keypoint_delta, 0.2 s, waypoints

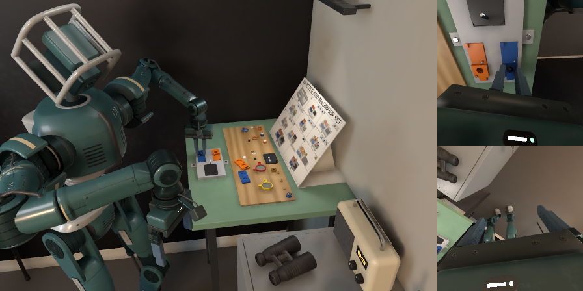R -127 644 609, 0 100 0, -43 0 -90, 110. L -112 869 1335, 0 100 0, -99 0 15, 21. Base. Camera 904, -2 54 84, 100 4 0

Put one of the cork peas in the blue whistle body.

R500500500 L512487506499501499499501499 B500500500
